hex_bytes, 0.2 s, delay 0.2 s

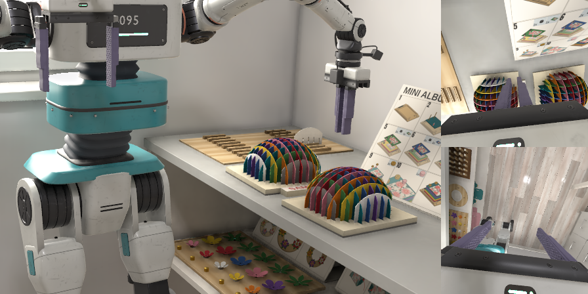R -267 247 1426, 0 100 0, -83 0 -56, 128. L 340 418 1883, 0 100 -1, 50 -1 -87, 16. Base. Camera 573, 1 25 97, 100 -4 0

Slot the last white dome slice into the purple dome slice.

8008008008008008000008FA5E581A800800800E05800800800
